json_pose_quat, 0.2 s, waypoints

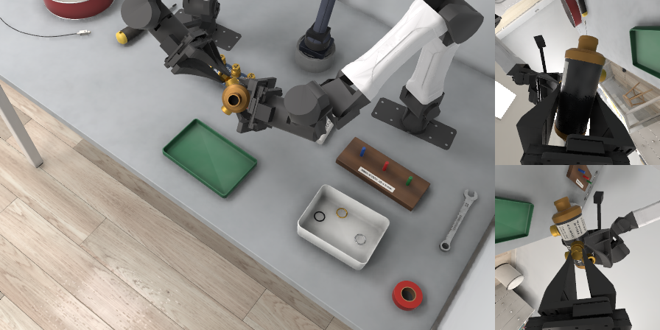R 335 -68 1006, 15 90 -41, -56 42 71, 17. L 340 -25 980, 0 -99 -15, 66 12 -75, 52. Camera 940 320 1836, -46 -25 -85, -50 86 2
{"right": {"position": [0.335, -0.068, 1.006], "rotation": [0.223, -0.210, 0.813, 0.496], "gripper": 0.017}, "left": {"position": [0.340, -0.025, 0.980], "rotation": [0.229, 0.265, 0.711, -0.610], "gripper": 0.052}}

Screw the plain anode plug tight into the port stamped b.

{"right": {"position": [0.337, -0.068, 1.006], "rotation": [0.107, -0.023, 0.841, 0.530], "gripper": 0.015}, "left": {"position": [0.341, -0.025, 0.981], "rotation": [0.232, 0.266, 0.710, -0.610], "gripper": 0.042}}
